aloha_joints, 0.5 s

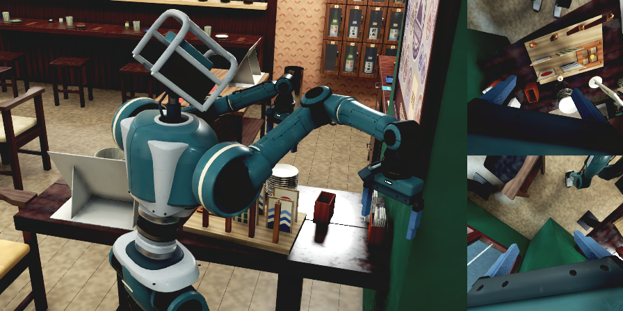R joints 116 -3 78 106 61 94 73, 257 -524 1202, 0 0 -100, 0 100 0, 110. L joints 81 17 -60 79 76 -115 57, 515 83 1119, 0 0 -100, 0 100 0, 110. Torso joints 463. Base. Camera -639 -1062 1800, 58 70 -41, 78 -63 3
[1.421, 0.293, -1.043, 1.385, 1.318, -2.011, 0.996, 1.00, 2.028, -0.049, 1.368, 1.852, 1.073, 1.642, 1.273, 1.00, 0.463, 0.000, 0.000, 0.000]

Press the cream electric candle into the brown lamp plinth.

[1.482, 0.348, -1.187, 1.374, 1.412, -1.900, 0.784, 0.54, 2.028, -0.049, 1.368, 1.851, 1.072, 1.643, 1.273, 1.00, 0.463, 0.000, 0.000, 0.000]
